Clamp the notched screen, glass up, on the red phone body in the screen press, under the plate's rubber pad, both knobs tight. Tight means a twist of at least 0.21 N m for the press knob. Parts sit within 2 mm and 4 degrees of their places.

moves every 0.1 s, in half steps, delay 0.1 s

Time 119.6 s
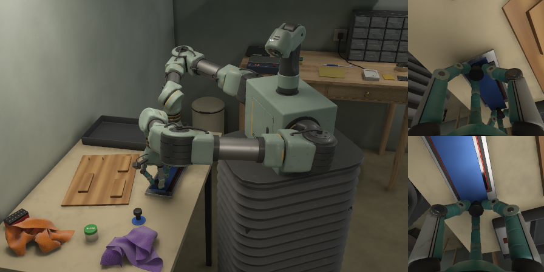C530 R465712590500600500453500588024t500480646i517510646m483509646e475640658 L454712546500600500403500525024t500521646i517491646m484489646e480637481

Rt500512495i485490492m518492491 L504496501499628502500t500491496i489505495m512508494
L504496501499592502500t500497499i496502498m504503498
L504496501500544500500t500501500i501500500m499500500
L504496501502474501500t500503500i501500500m498499500
L504498499502418501500t500504500i502500500m497499500e498520495
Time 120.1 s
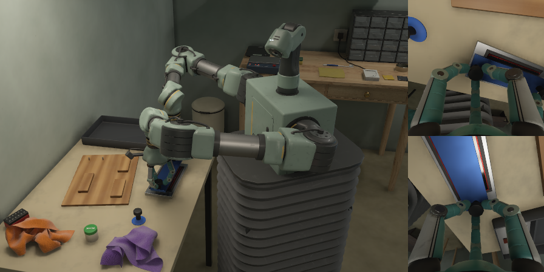C530 R465712590500600500453500588024t500480646i517510646m483509646e475640658 L454712546500600500440500580027t500522646i519489647m483489647e480634483

L503498499502380501500t500505500i502499500m496498500
L503498497501366498500t500496500i499500500m503503500
L503498497501364498500t500496500i499500500m504503500
L503498497501370498500i499500500
L503498499500406500500i497501499m502502499
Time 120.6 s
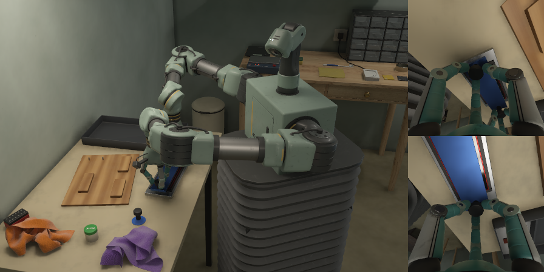C530 R465712590500600500453500588024t500480646i518510646m483509646e475640658 L455712546500600501400500507028t500522647i521489647m483490647e480638481

Lt500493497i490505496m507505496
Lt500489495i485508493m513509493
Lt500491496i489506495m509507495
hold
hold
R501496498502534501500t500518490i477486485m525488485 L503496497500536500500t500487494i484509491m514510491
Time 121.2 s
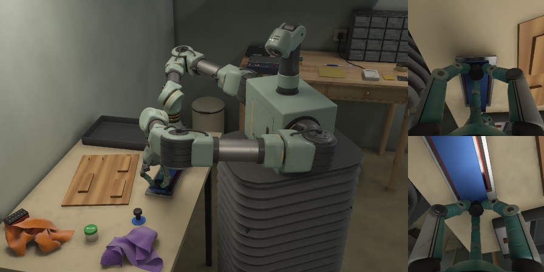C530 R465712590500600500453500588024t500480646i518510646m483509646e475640658 L454712546500600500403500476025t500522646i518490646m484490646e479639481

R501496498502570501500t500523487i471483480m531485479 L503496497500570500500t500483492i480512488m519512488
R501496496500598500500t500524487i470483479m531484479 L503496497500598500500
R501496498499608502500e501510503 L503496499500606500500t500483492i482513489m520511488
R501496498499610502500t500523487 L503496499499608502500
R501496498499604502500 L503496499499604502500
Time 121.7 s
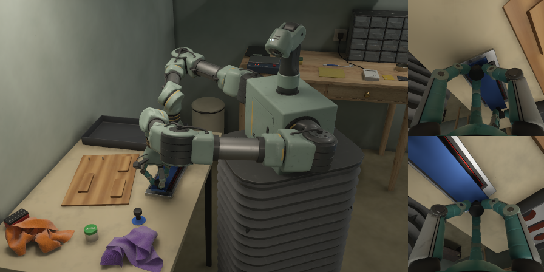C530 R465712589500600500497500600022t500481646i518509646m484510646e475642658 L455712546500600500403500523024t500521646i517489645m484492646e480637482

R501496498500574500500 L503496499500574500500
R501496498500540500500t500520489i472485481m527484482 L502496501500540500500
Rt500521488i470485480m528483480
Rt500523487i469484478m529482478 Lt500482491i481515487m522512486
Lt500480490i478517485m525514484
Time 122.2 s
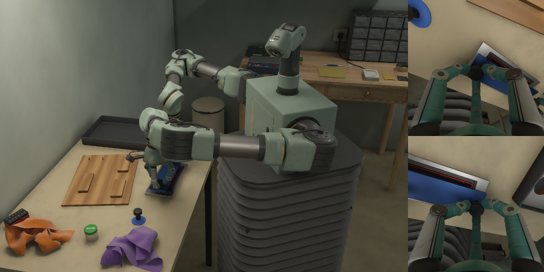C530 R465712589500600501545499589022t500481645i518509646m484510646e474643658 L455712546500600500425500566024t500521646i517489646m484491646e480635482

Lt500477488i475518482m527515481
R502496501499516502500 L502496501502518501500t500476487i474519481m528516480
R502496501499548502500 L502496501502548501500
R503496499499576502500 L503496499500576500500t500477487
R503496499500592500500 L502496501499592502500
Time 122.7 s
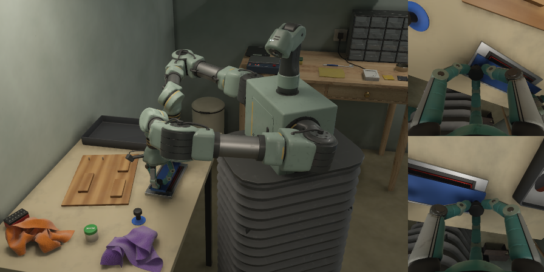C530 R465712589500600500553500585022t500481645i518509646m484510646e475644658 L455712546500600501431500573023t500520646i517489645m484491646e480635482

R502496501500580500500 L502496501499580502500t500479489i477518484m526514483
R502496501500550500500t500520489i471487481m526483482 L502496501500550500500t500483491i481516487m522512486
Rt500523487i468485478m528481479 L504496499500522500500t500481490i478518485m524513484
Lt500478488i476520482m527515481
R503496499500502500500 Lt500477487i474520481m529515480
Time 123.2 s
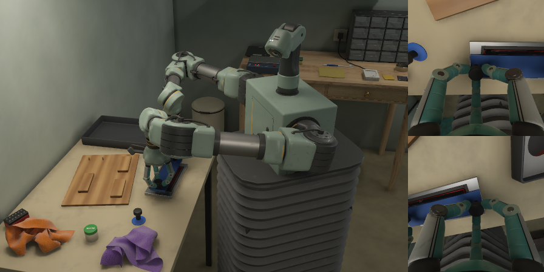C530 R465712589500600501586500552022t500481645i518509646m484510646e475646658 L454712546500600500472500596023t500520646i517489646m484491646e480633483

hold
Lm528515480
R502496501500506500500 L504496501502506501500
R502496501499532502500i467486478e502500501 L504496501502532501500
R502496501499564502500 L504496501500564500500
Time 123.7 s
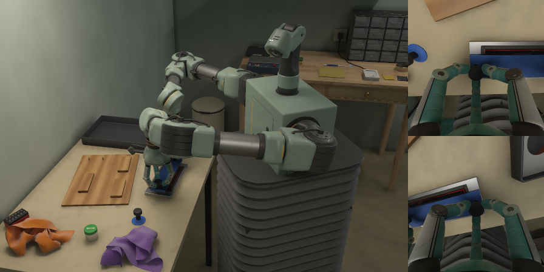C530 R465712589500600501587500550022t500481645i518509646m484510646e475646658 L454712546500600500474500597023t500520645i517489646m484491646e480633483

R503496499499586502500 L504496501500586500500
R503496499500592500500 L504496501500590500500i475521481
R503496499500566500500 L504496501500566500500
R503496499500536500500 L506496500500538500500
Ri467488478m527479479
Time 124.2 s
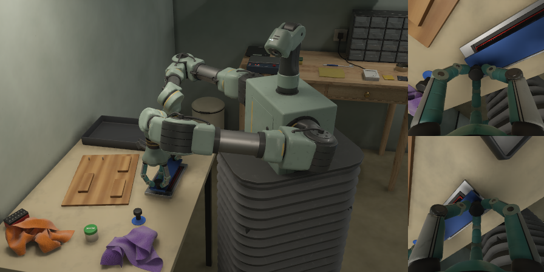C530 R465712589500600500600500499022t500481645i519508646m485511646e475648658 L454712546500600500526500597023t500520645i516489645m484492646e480631484

Li476523481m530514480
hold
Ri465489478m525478479
R504496501500524500500 L506496500502520501500
R504496501500566500500 L506496500502554501500e498508499
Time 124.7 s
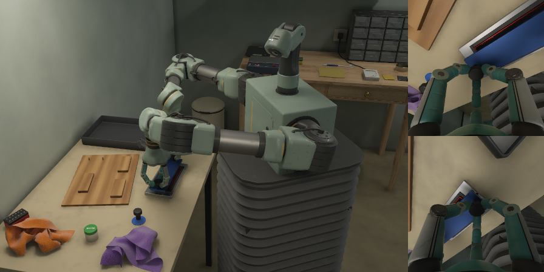C530 R465712589500600500600500496022t500481645i519508646m486511646e475648658 L454712546500600500530500596023t500520645i517489645m484492646e480631484

R504496501499580502500 L506496500500566500500
R503496499499562502500 L506496500500550500500i477524481m530513480
R503496499t501522488i465490478m525477480 L506496500
hold
Rt501522487i464492477m524475479
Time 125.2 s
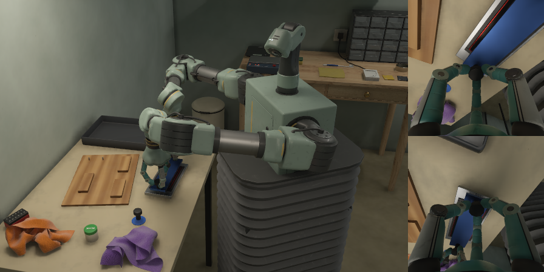C530 R465712589500600500591500460022t500481645i520507646m486512646e475649658 L454712546500600500557500582023t500520645i516489645m484492646e480631484

Lt499477487m531512479
R503496499500508500500 L506496500500504500500
R503496499500538500500t501522488i463493478m523474479e498500495 L506496500500520500500
R503496499500568500500 L506496500500534500500t499477487i478525480m531511479
R503496499500564500500 L506496500500532500500
R503496499500540500500t501522488i462494477m523472479
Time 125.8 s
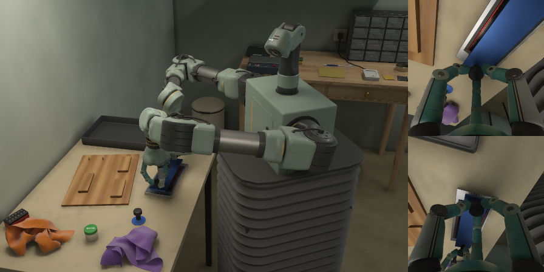C530 R465712590500600500584500445022t500481645i519507646m486512646e475649658 L454712546499600500564500577023t500520645i516489645m484492646e480631484

hold
Rt501522488i462496477m522471479
Rt501522488 Lt499477487i479526480
Rt501522488i461496477m522470478
Rt501511495i478498491m513484491 Lt500488495i487513492m517506492
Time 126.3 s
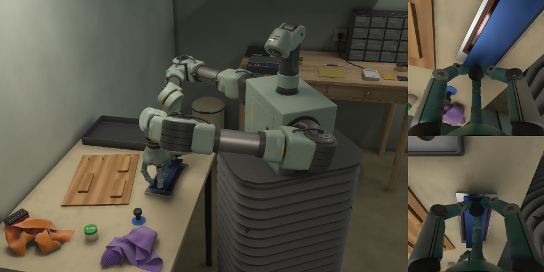C530 R465712590500600500574500433022t500481645i519507646m486512646e475650658 L454712546499600500569500572023t500520645i516489645m484492646e480631484

Rt500501500i500499500m501500500 L506498500t500499500i499500500m501500500
R503498499t500499500i501501500m499501500 Lt500502500i501500500m499499500
Rt500497500i502502500m497501500 Lt500503500i503500500m498499500
R503500499t500497499i502503499m496500499 Lt500504499i503500499m498499499
Rt500493500i504505500m491502500 Lt500506500i505499500m494496500
Ri503506500m492502500 Li506499500m494495500
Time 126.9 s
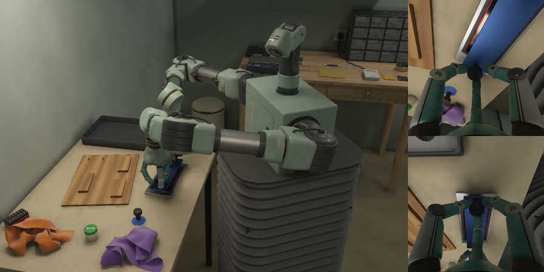C530 R465712590500600500573500432030t500477645i523509646m483514646e475650658 L454712546500600500570500572031t500524645i520486646m481490646e480631484

Rm494501500 Lt500503501m495496501
R503490499t500498501m497500500 L503490497t500502501
R503476499i500501500m498499500 L503478497
R503454499t500491500i507505500m491504500 L504462489502498505500t500509500i508496500m492495500
R503432499t500483500i514509500m484508500 L504448472504494514500t500517500i515492500m485491500
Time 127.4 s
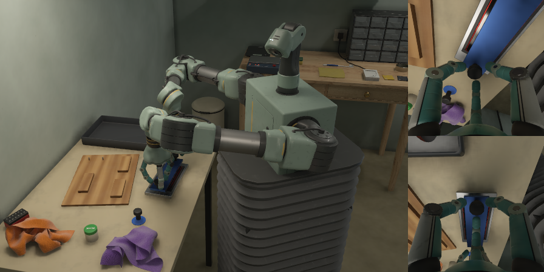C530 R465710590500600500573500432042t500471647i526514646m475515646e475650658 L455710546500600500570500572042t500529646i525485646m475486647e481630484

R503414497t500480500i517510500m483510500 L506440447508490526500t500519500i517491500m483490500
R503406497m488507500 L507432424511484536500i512493500
R503414497 L511430408515482543500
R503430499 L511430402516480546500
R503454499 L510434404516480546500t500501500
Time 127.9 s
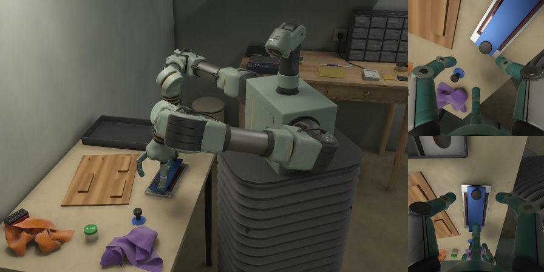C530 R465693589500600500573500432083t500450647i543524646m458525646e475643658 L455698533477597506562510578082t500549646i543475646m458476647e485619468

R503474499 L509440412517482542500
L508452429515486535500
L506464445512490527500
L504476463507492517500
R502498501
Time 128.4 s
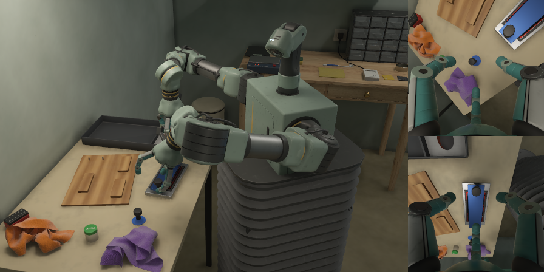C530 R465689589500600500573500432084t500450647i543525646m457525646e475640658 L455687517451586512549516586083t500550646i543475646m457475647e497613446

hold
hold
hold
hold
hold
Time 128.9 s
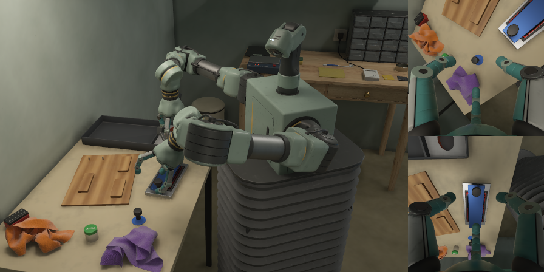C530 R465689590500600500573500432084t500450647i543525646m457525646e475640658 L455686516449585512547516587083t500550646i543475646m457475647e498613444

hold
hold
hold
hold
hold
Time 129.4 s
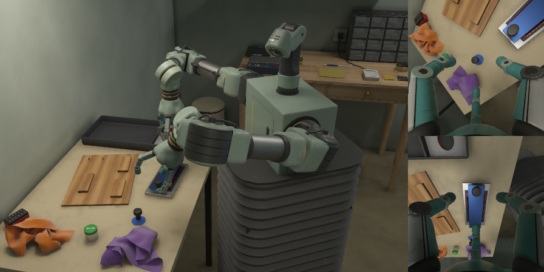C530 R465689589500600500573500432084t500450647i543525646m457525646e475640658 L455686516449585512547516587083t500550646i543475646m457475647e498613444

done
